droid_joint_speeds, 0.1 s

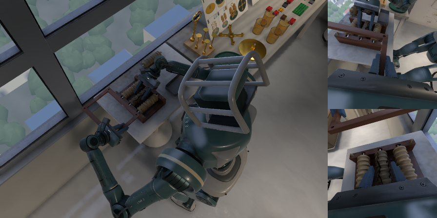R joints 25 30 -26 102 -104 76 -47, 461 -84 826, 13 75 -65, 98 -17 -1, 48. L joints 23 38 -18 108 99 -91 119, 391 131 888, -14 -81 -56, -98 18 -1, 16. Torso joints 337. Base. Camera 10 431 1977, 23 -40 -89, -83 -56 4

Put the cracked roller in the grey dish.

[-0.07, -0.01, -0.03, -0.08, -0.02, -0.08, -0.12, 0.56, 0.00, 0.00, 0.00, 0.00, 0.00, 0.00, 0.00, 1.00, 0.000, 0.000, 0.000, 0.00]
